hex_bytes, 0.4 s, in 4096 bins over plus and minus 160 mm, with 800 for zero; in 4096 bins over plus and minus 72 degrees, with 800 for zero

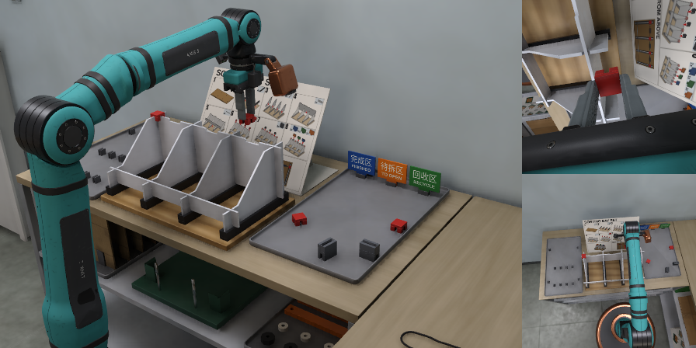R -67 583 1552, 1 100 0, 57 0 82, 29. Base. Camera 827, -2 44 90, 100 5 0

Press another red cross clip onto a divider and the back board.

D7B7658477FE7FC83EFF2800800800
